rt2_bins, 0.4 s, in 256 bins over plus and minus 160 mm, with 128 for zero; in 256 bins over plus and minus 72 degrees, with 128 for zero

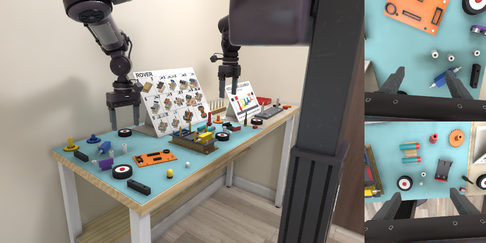R 300 -221 180, -1 1 -100, 0 -100 -1, 93. L 479 193 100, -1 0 -100, 14 99 0, 78. Base. Camera -202 695 364, 61 -74 -29, -77 -64 1

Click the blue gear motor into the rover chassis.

0 128 128 128 128 128 128 39 167 164 115 128 127 186 73 128 128 128
